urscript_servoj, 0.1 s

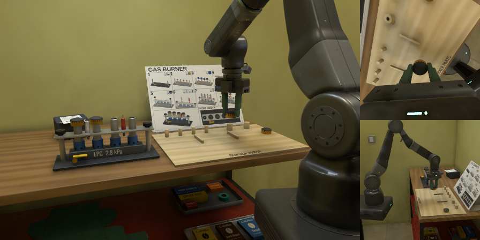R joints -21 33 91 0 56 67, 514 104 117, 0 0 -100, -71 -70 0, 38. Torso joints 435. Base. Camera -409 337 325, 97 -6 -24, -6 -100 -1
servoj([-0.3666, 0.5707, 1.5961, -0.0060, 0.9742, 1.1655])
rq_move(168)
set_torso([0.435])
set_base([0.000, 0.000, 0.0000])

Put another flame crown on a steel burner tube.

servoj([-0.4721, 0.5503, 1.5661, 0.0010, 1.0247, 1.2671])
rq_move(190)
set_base([0.000, 0.000, -0.0002])
